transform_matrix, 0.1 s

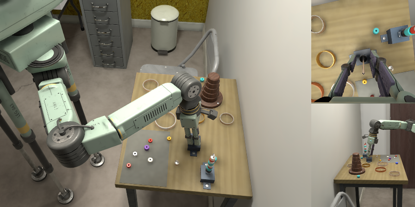R 747 138 61, 22 6 -97, 27 -96 0, 36. Base. Camera 911 -391 875, -34 54 -77, 84 54 1
matrix: 0.937 0.272 0.217 0.747 0.265 -0.962 0.062 0.138 0.226 -0.001 -0.974 0.061; gripper: 0.036
base: 0.000 0.000 0.000

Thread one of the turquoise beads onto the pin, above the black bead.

matrix: 0.938 0.272 0.216 0.749 0.265 -0.962 0.062 0.138 0.224 0.000 -0.975 0.065
